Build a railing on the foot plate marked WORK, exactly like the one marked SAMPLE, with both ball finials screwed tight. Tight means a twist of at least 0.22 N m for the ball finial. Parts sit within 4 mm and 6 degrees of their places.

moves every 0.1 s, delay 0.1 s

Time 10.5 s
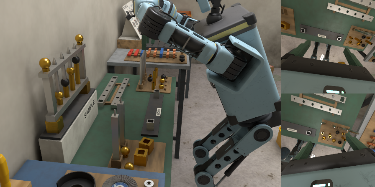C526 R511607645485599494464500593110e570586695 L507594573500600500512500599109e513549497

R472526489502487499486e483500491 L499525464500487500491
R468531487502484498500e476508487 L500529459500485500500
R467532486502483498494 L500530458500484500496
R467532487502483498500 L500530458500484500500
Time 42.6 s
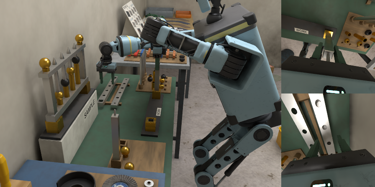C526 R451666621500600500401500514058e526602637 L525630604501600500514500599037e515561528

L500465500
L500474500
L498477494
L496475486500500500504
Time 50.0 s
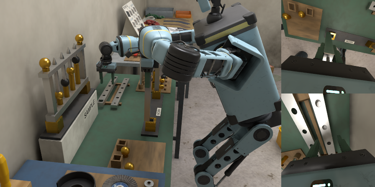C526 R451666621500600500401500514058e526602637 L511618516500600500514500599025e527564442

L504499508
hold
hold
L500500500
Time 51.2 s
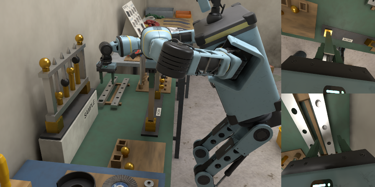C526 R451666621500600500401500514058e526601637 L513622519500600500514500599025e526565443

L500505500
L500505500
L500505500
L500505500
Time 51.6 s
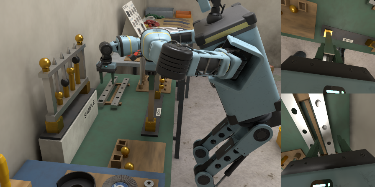C526 R451666621500600500401500514058e526601637 L513624519499600500514500599025e525567443

L500505500
L500505500
L500505500
L500505500
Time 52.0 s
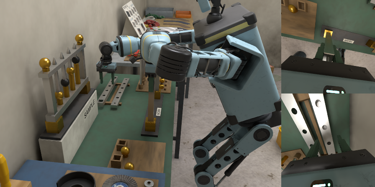C526 R451666621500600500401500514058e526601637 L513627519500600500514500599025e525568443

L500505500
L501505500
L501505500
L500505500
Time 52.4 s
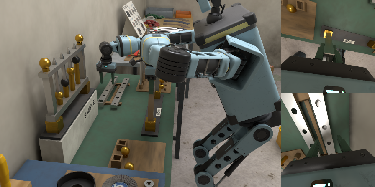C526 R451666621500600500401500514058e526601637 L513630519499600500514500599025e525569443

L500505500
L500505500e500499500
L500505500
L501504501
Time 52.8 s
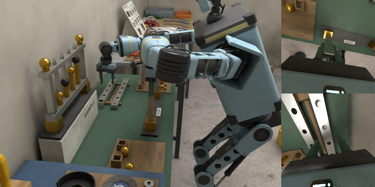C526 R451666621500600500401500514058e526601637 L513632519500600501514500599025e524570443

L501505500
L500505500
L500506500
L500506500
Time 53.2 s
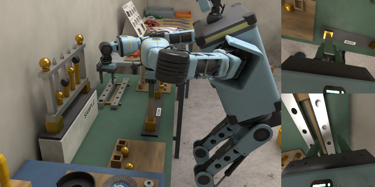C526 R451666621500600500401500514058e526601637 L513635520499600500514500599025e524571443

L501505500
L501506500
L500499500
hold
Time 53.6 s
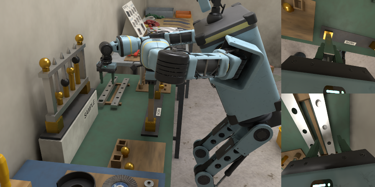C526 R451666621500600500401500514058e526602637 L513635520499600500514500599025e524571444

hold
hold
hold
hold
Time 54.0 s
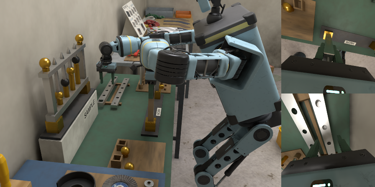C526 R451666621500600500401500514058e526601637 L513635520499600500514500599025e524571443

R502506500 L501500500500500499514
R503513499 L501499500500500500512
R503521499 L500492500
R502524498 L499484500
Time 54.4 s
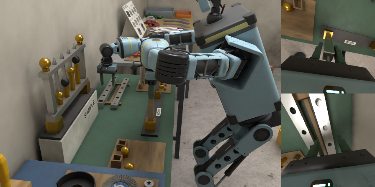C526 R452671621500600500401500514058e526604637 L513633520499600500514500599037e524571443

R501522499 L499472500
R501516500500500500460 L500464500
R500508500500500500460 L500467500e505484500
R500502500500500500460 L500474500500501500504e505486499
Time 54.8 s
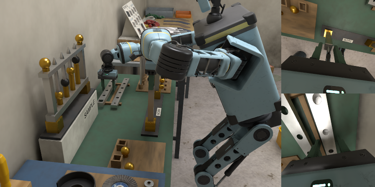C526 R452678621500600500401500514039e526607634 L513620520499600501514500599037e526565443

R500493500500500500461 L499474497501504502500
R500483500 L497472493503507505500
R500467500 L496471485504510508500
R501454499 L495473477504512510504
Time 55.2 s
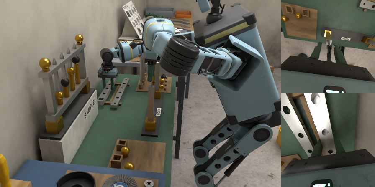C526 R452672621500600500401500514036e527605638 L512608516492600505524497597041e531562438

R505448496 L494475474505513511500
R509450492e501477518 L494477473505513510503
R516455486e503480519 L494478473505513510500
R523459480e504485519 L494478473505513511504
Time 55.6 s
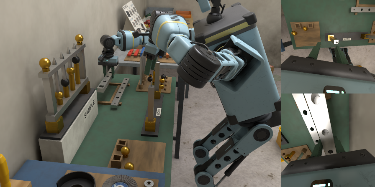C526 R456650617500600500401500515036e527596646 L509597505479596516544495590048e545567426

R529465475e505490517 L494478473504513511500
R531468473e504491513 L494478473504513510503
R532471472e503492509 L494478474505513510500
R532473471e501493504 L495480476505512509500
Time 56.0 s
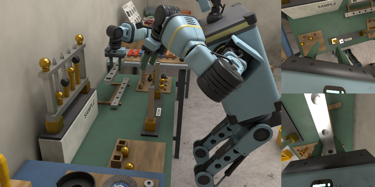C526 R469636606500600500401500515036e529592653 L506588493468590528561497579055e558574418

R532472470500500500500e500485502 L496485482503509507500
R533472470e500477501 L498490488502505505500
R533473471e499471498 L499495494501502503500
R532473470e499471495 L500498499500501501504
